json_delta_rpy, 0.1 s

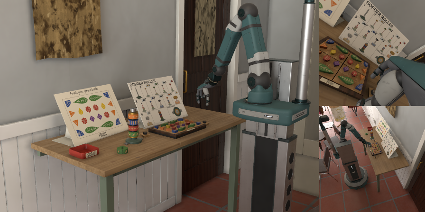R -31 -389 177, 0 0 -100, -26 -97 0, 40, tips 15 9 125, 15 84 126, 6 43 74. Base. Camera 1843 870 674, -74 -63 -23, -65 76 0

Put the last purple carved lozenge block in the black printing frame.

{"done": true}
